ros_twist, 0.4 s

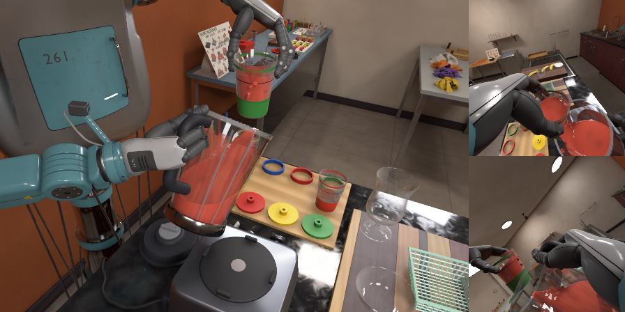R 465 25 393, 0 100 6, 98 -1 18, 0, tips 45 53 117, 21 40 66, 5 40 64. L 462 156 463, 23 -42 -88, -88 -47 0, 66, tips 14 -6 124, 21 -87 125, 4 -87 125. Base. Camera 793 -310 651, -51 65 -56, 76 64 5

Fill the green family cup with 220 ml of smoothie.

right_twist: {linear: {x: 0.000, y: 0.000, z: 0.000}, angular: {x: 0.00, y: 0.00, z: 0.00}}
right_gripper: {position: 0.000}
right_thumb: {thumb_x: 0.000, thumb_y: 0.000, thumb_z: 0.000}
right_index: {index_x: 0.000, index_y: 0.000, index_z: 0.000}
right_middle: {middle_x: 0.000, middle_y: 0.000, middle_z: 0.000}
left_twist: {linear: {x: 0.000, y: 0.013, z: 0.001}, angular: {x: -0.10, y: -0.04, z: 0.00}}
left_gripper: {position: 0.051}
left_thumb: {thumb_x: 0.000, thumb_y: 0.000, thumb_z: 0.000}
left_index: {index_x: 0.000, index_y: 0.000, index_z: 0.000}
left_middle: {middle_x: 0.000, middle_y: 0.000, middle_z: 0.000}
cmd_vel: {linear: {x: 0.000, y: 0.000}, angular: {z: 0.000}}
